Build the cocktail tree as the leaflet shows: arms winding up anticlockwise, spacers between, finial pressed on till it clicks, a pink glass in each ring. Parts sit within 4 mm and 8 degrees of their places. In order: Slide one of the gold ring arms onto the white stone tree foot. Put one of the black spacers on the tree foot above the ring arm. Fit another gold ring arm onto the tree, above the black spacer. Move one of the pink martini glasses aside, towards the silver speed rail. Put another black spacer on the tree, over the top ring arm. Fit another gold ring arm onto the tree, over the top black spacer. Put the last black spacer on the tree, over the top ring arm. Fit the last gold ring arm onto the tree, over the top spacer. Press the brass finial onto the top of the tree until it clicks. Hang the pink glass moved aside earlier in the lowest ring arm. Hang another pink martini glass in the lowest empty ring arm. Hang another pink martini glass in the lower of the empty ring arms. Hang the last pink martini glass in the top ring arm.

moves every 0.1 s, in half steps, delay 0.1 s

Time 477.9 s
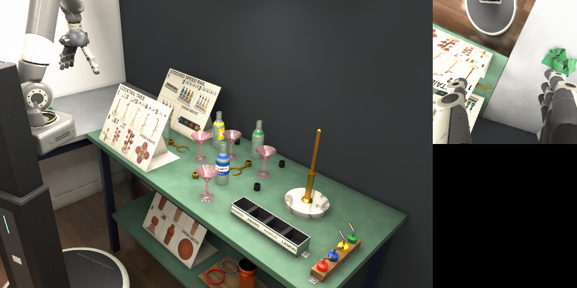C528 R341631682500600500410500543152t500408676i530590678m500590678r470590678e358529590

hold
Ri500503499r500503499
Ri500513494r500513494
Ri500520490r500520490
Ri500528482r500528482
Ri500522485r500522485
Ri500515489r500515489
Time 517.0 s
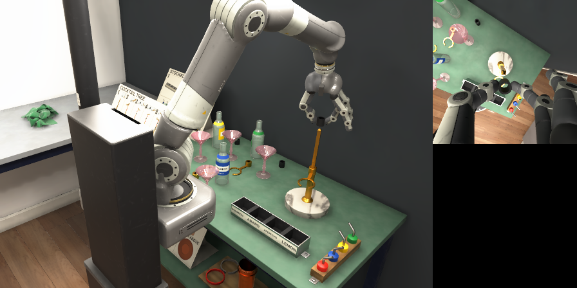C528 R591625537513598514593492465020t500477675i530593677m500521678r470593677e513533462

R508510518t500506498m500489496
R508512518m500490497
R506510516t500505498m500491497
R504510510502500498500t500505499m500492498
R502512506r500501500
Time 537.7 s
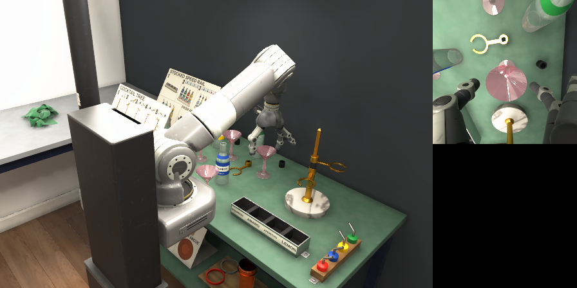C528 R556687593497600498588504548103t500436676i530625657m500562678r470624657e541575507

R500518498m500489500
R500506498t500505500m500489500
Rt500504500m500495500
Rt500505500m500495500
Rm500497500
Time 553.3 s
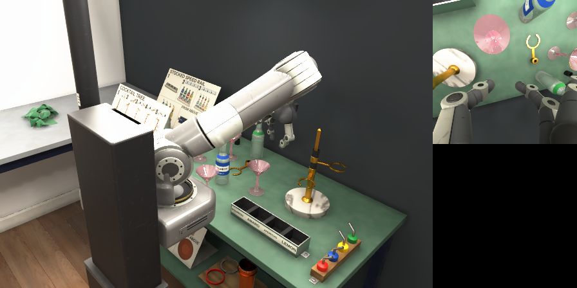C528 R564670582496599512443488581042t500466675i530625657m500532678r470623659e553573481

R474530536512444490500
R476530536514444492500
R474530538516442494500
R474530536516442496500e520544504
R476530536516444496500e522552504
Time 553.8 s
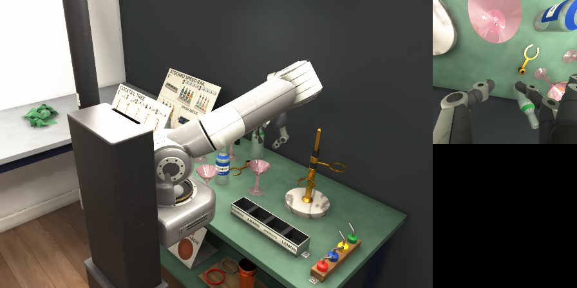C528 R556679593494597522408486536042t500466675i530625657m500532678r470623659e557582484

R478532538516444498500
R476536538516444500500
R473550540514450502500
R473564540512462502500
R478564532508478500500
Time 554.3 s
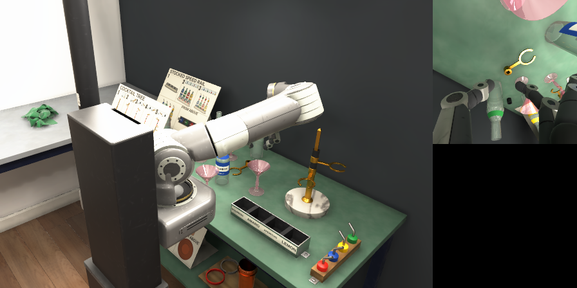C528 R549691604481594529402485484042t500466675i530625657m500532678r470622659e561599490

R486550520504490500500e502542520
R492526510e502528510
Re500506502
hold
hold
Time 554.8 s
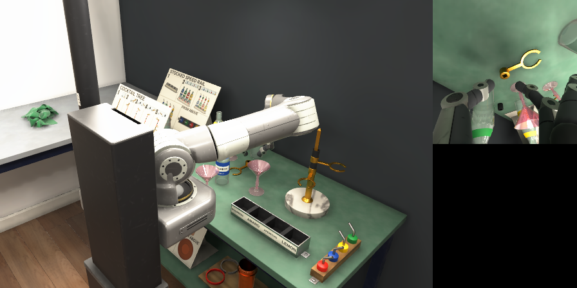C528 R546700608478593530404485476042t500466675i530625657m500532678r470622659e561605493

R496520506
R494540512
R490550516
R490548518t500503500m500496500r500502498
R490540514t500511500m500488500
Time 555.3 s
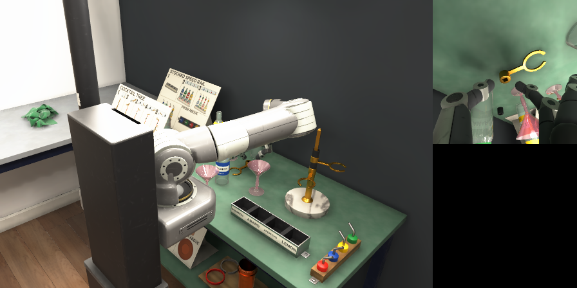C528 R544708611478593530404485477042t500466675i530625657m500532678r470622659e559611498

R494530510e496522514
R496516504t500511500m500489500e500518506
Rt500504498i500498501m500491496r500502498
R498504500t500515494i500496504m500474488r500499501
Rt500525488i500493506m500459477r500496504
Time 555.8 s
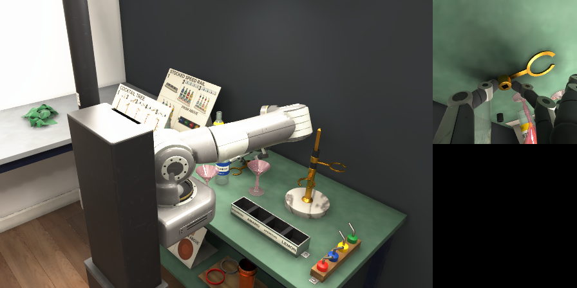C528 R543713612479593530404486477024t500475676i530624657m500523679r470621660e559614499

Rt500528487i500492506m500458476r500493506
Rt500529486i500492506m500457476r500492506
R500498498t500529487i500492506r500492506
R504480490500502500500i500492505r500493505
R510456482500506500500t500526489i500492505m500459479r500494504
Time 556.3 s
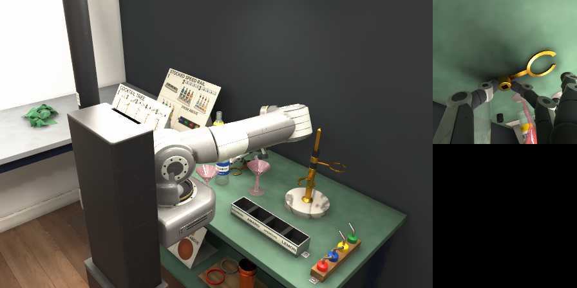C528 R543714612479593530404486477021t500476674i530614666m500521677r470612667e559614499

R514434470500512500500t500527488i500492505m500459478
R517426460498522502500t500529487i500492505m500457476
R519422450498536502500i500492505r500498501e509430438
R519422442500548500500i500494503r500497501e503420430
R519424438500554500500
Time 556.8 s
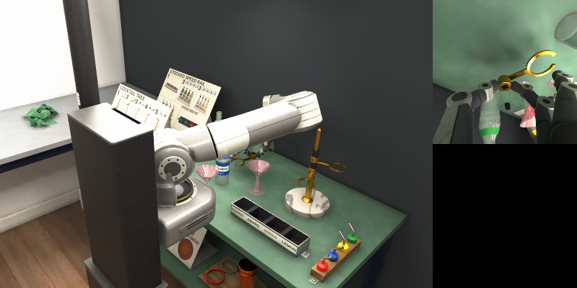C528 R548694602487593534401486500021t500477674i530600674m500521677r470606672e562594483

R519426438500558502500i500498501r500496502
R519426438498560502500i500497501r500494503
R519426436498560500500e463410450
R517426438498560500500
R517426438500560502500i500499500r500496501
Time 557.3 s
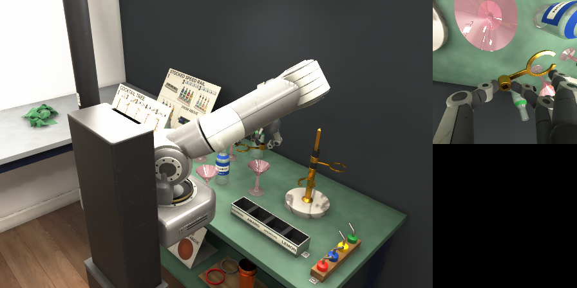C528 R553674584508593536417486554021t500477674i530595676m500521677r470599675e552567467

R519424440500560502500
R519426438498560502500
R519426440498560502500e440436469
R521426440498560500500e438442473
R523428442498560500500
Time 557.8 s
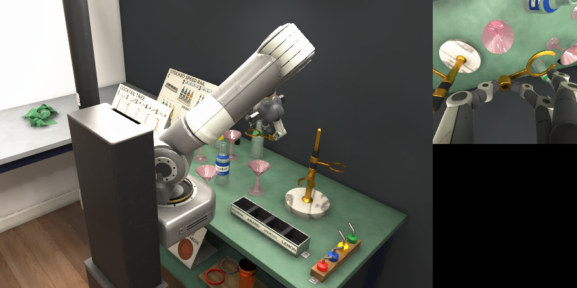C528 R558655568524593528455485588021t500477674i530595676m500521677r470595676e539550459

R525430444500560500500
R533434450500560502500
R541438455498560502500e460474505
R551444461498560502500e474484516
R556450469500560500500e486490522
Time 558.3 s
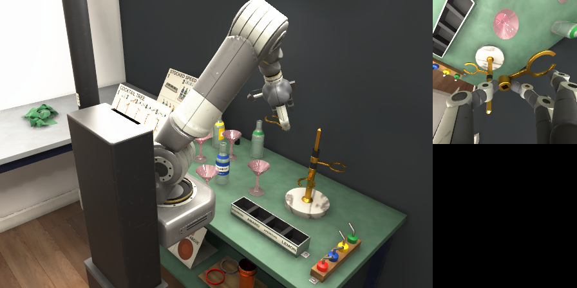C528 R568635551536593508516485598021t500477674i530595676m500521677r470595676e521537456

R564456473500560500500e500500530
R570460475498560500500e514510536
R570466477498558500500
R566474481500554500500
R548494487500540500500
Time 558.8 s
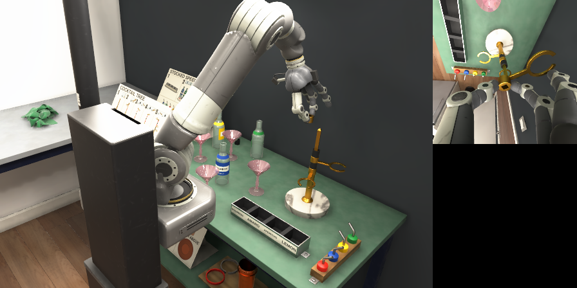C528 R585625544535593489563486576021t500477674i530595676m500521677r470595676e523539463

R532512490500524498500
R518512494500512498500
R508504498500506498500
hold
hold
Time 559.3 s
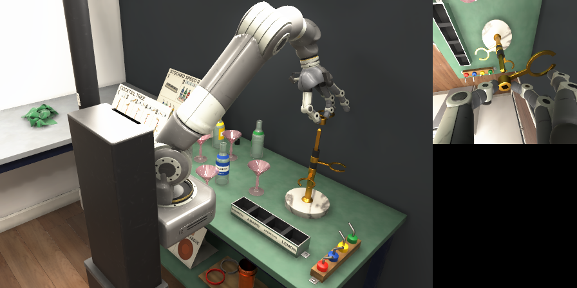C528 R593625541531593481579485559021t500477674i530595676m500521677r470595676e528542468

hold
hold
R500512502500500502500
R500526504500502504500
R502528502500502504500
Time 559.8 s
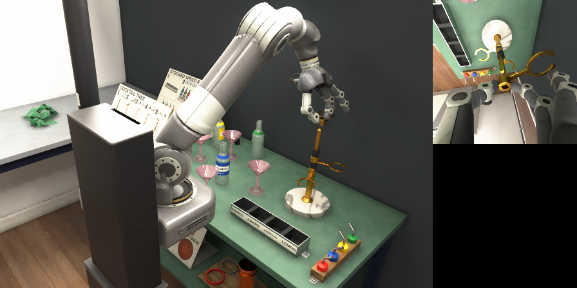C528 R593627542530593481579486559021t500477674i530595676m500521677r470595676e528543468

R500522500
R498518500e512508496
R498520500
R500524500
R500522500
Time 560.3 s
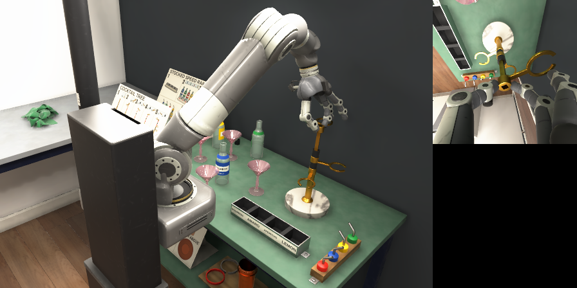C528 R593634542529594481580487559021t500477674i530595676m500521677r470595676e532545468

R500514500
R500504498502500500500
hold
hold
R502518500t500527488i500499500m500460479r500499501
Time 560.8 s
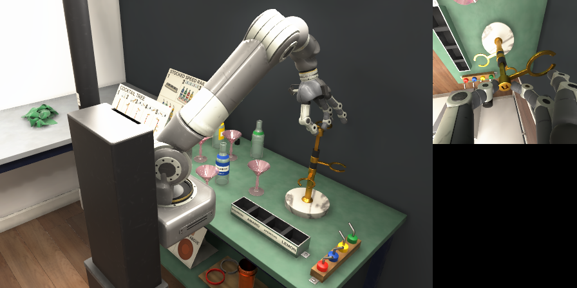C528 R593637542529594481580487559021t500477674i530595676m500521677r470595676e533546468

R500540500t500522491i500499501m500467485
R502554500t500517494m500473490
R502556500t500515495m500477492e524522502
R500548498t500513496m500480493
R500536498500500500500t500509497m500485495
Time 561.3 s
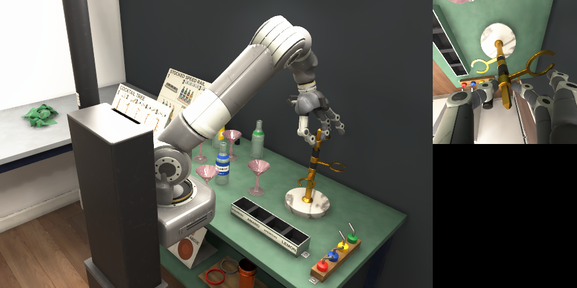C528 R593649542529594481580487558022t500476675i530594677m500522678r470594676e537550469

R500518500t500503499m500495498
Rt500499500m500501500
Rt500498500m500502500
Rt500497500m500502500
Rt500496500m500503500
